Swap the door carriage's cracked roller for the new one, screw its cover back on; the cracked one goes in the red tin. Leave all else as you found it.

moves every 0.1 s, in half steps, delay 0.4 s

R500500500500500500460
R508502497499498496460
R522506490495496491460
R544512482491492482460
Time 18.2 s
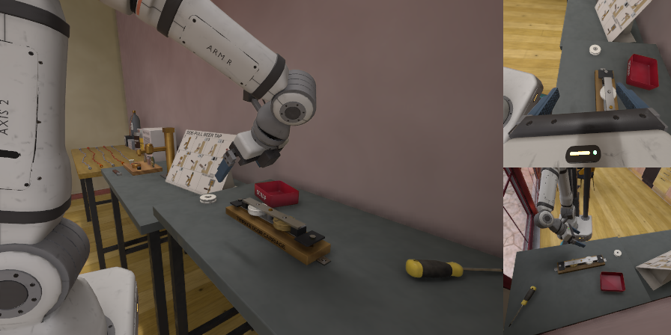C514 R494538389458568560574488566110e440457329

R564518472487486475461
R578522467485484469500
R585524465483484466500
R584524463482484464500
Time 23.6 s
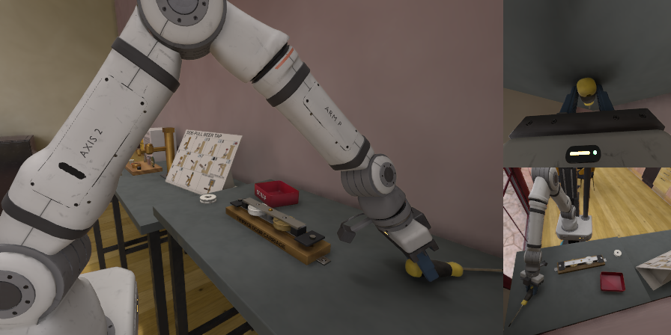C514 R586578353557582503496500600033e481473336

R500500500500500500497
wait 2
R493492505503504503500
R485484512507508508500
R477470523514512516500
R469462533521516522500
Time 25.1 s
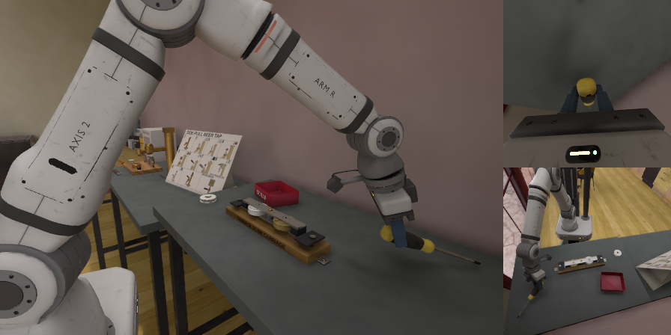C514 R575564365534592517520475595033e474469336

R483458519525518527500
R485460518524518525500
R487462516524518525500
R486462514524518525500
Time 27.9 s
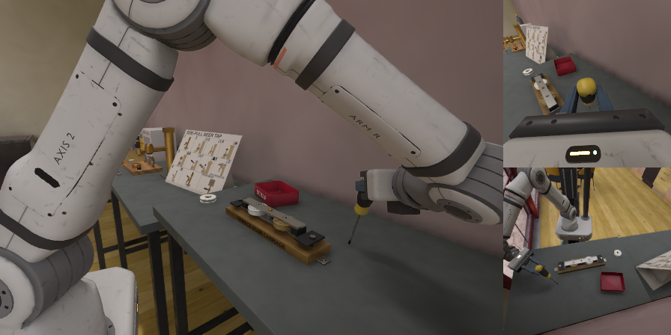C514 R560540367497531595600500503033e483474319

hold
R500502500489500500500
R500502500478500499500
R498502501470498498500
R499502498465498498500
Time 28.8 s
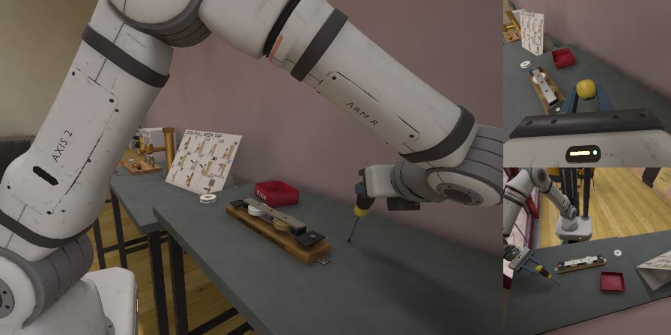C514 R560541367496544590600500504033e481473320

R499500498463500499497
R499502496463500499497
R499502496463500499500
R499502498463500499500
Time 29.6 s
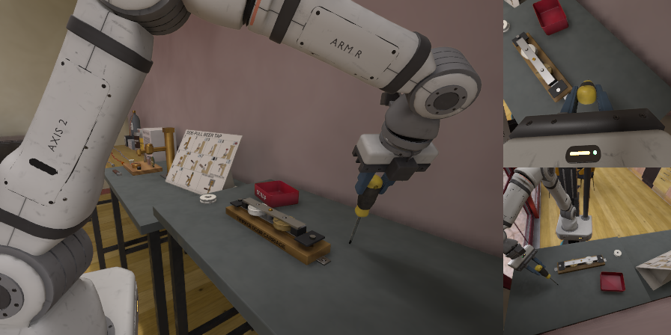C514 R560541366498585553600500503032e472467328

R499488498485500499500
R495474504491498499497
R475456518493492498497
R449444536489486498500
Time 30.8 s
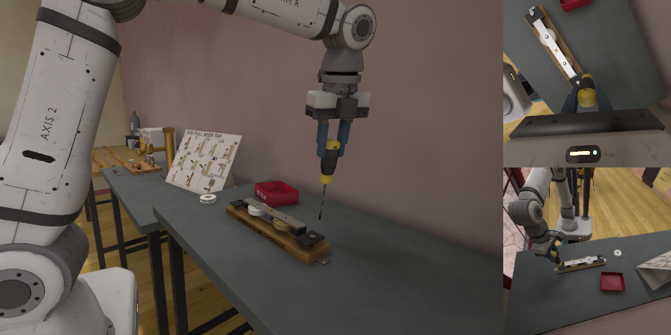C514 R538525381499599514598498522031e453461336

R442496538489488498500
R461502523494492500500
R483502511498496501500
hold
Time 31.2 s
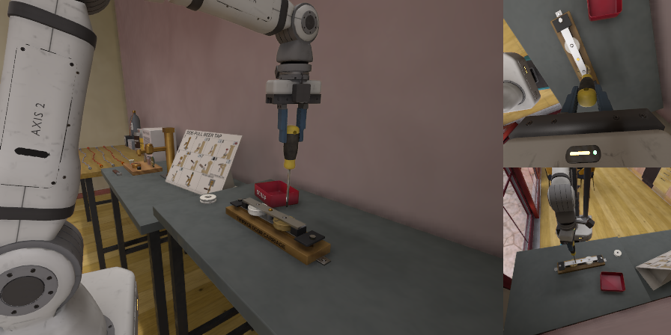C514 R522520391500600504594499533031e446459337

hold
hold
R500500500
hold
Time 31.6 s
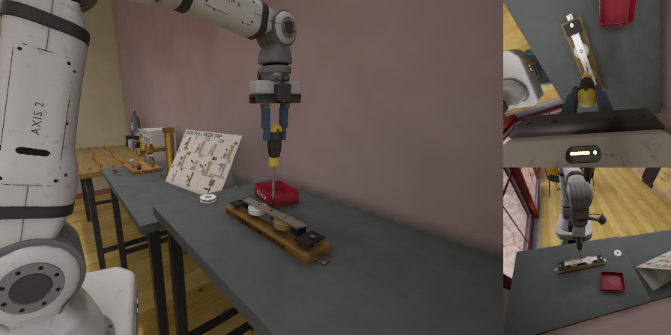C514 R515520396501600500593499538031e442458338

hold
R497506503501500502490
R496514506501500504490
R496518506501500504490
R498518501
R499516498
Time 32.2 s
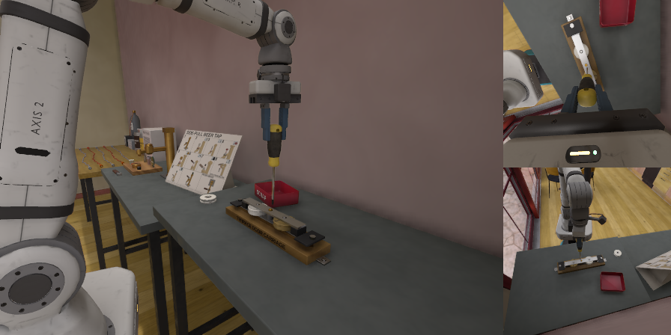C514 R515521396501600500593500538031e442458338

R501512497
R499508498
hold
hold
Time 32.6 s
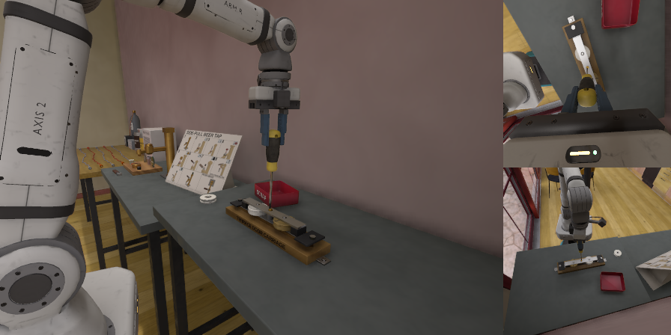C514 R514524396499600501593500538031e443458338

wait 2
R498508505496484499500
R497506510493468498500
R497506510495452498500
R499506503498442501500
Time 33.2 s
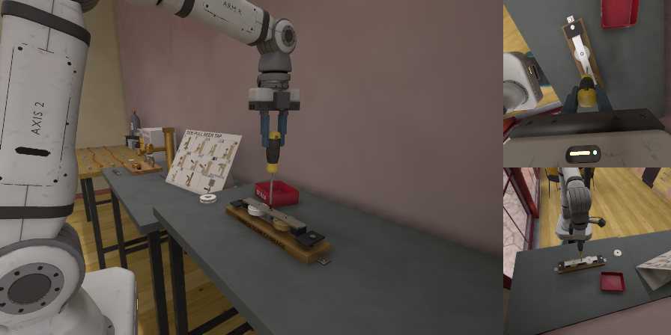C514 R514524396499600501593500538031e443458338

R500504500500420500500
R500504500500398500500
R501504502498386501500
R500504500498384501500
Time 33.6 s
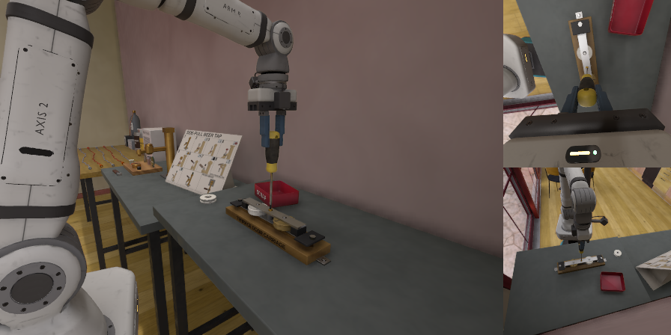C514 R514524398501600498577500563031e443458339

R500504500498386501500
R500504500500386500500
R502504499500384500500
R502504499500384500500
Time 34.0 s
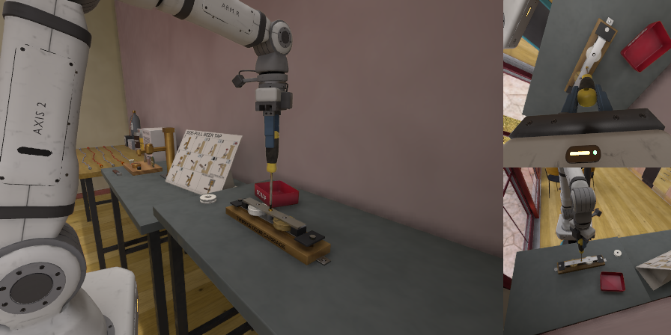C514 R514524398502600499524500597031e442458339

R500504500499384498500
R500504500499384498500
R500504500499384498500
R501504502499384498500
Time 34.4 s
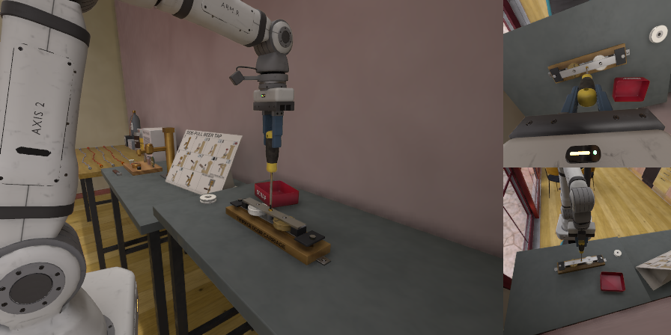C514 R514524398501600501439500579031e442458338

R501504502499384498500
R501504502499386498500
R500504500499386498500
R500504500501384497500
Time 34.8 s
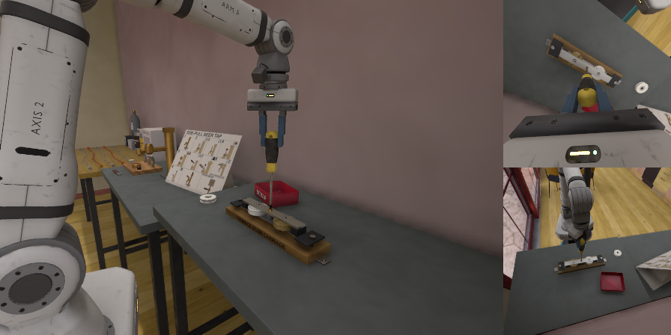C514 R514524398500600502402500521031e442458338

R500504500501384497500
R502504499499384498500
R503504501499384498500
R503504501500384500500
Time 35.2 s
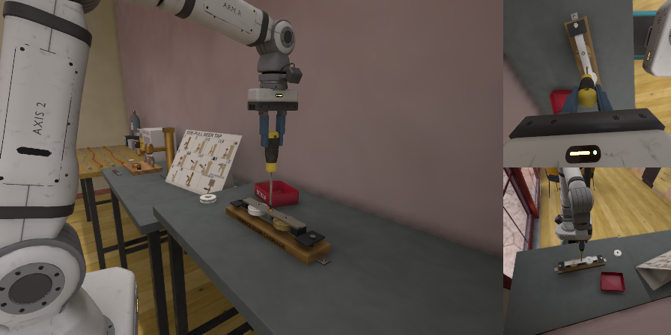C514 R513524398499600502422500437031e443458338

R500504500502384499500
R500504500502392499500
R500504500501430497500
R501504502500470500500
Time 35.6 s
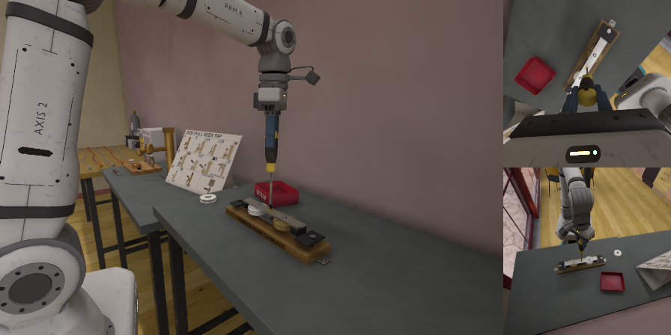C514 R514524398498600500491500400031e443459339

hold
hold
hold
R501496502
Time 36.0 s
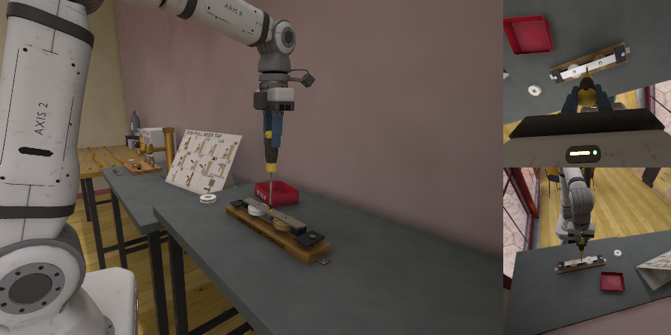C514 R513524398498600500541501409031e443459339

R501488502500508500500
R501488502502546499500
R500494500502588499500
R500498500500614500500
R500500500498618501500
R500500500500620500500
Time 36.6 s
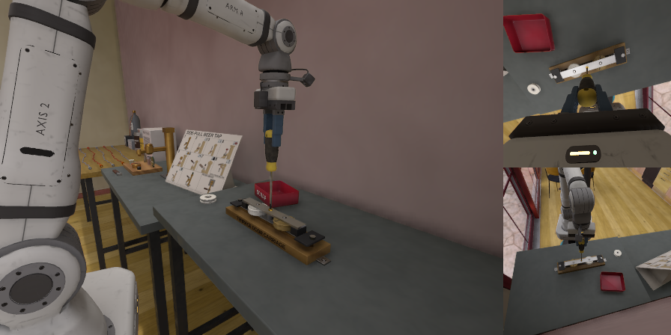C514 R514523398498600500537500407031e443459339

R500500500500620500500
R500498500500620500500
R500498500500618500500
R500498500500618500500
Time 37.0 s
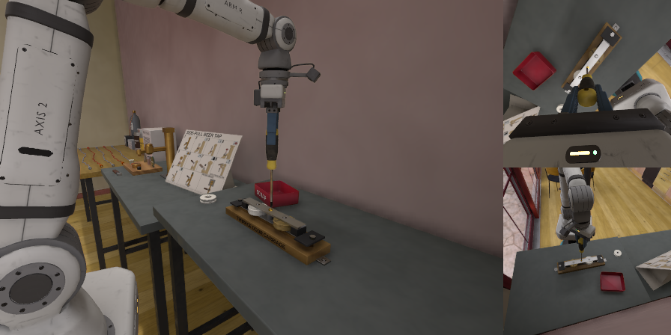C514 R514523398499600501462500408031e443458339

R500500500501620502500
R500500500501620502500
R500500500500620500500
R500498500500620500500
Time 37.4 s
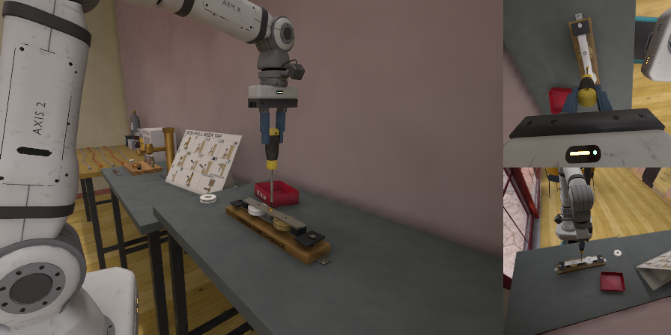C514 R514523398500600502410501457031e442458338

R500500500500620500500
R502500499500620500500
R499500498500618500500
R499498498500618500500
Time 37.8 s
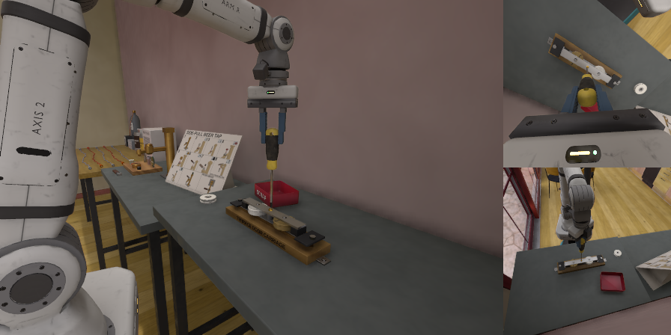C514 R514523398502600501412501548031e442458338

R499500498500620500500
R500500500502620499500
R500500500502620499500
R500498500501620502500
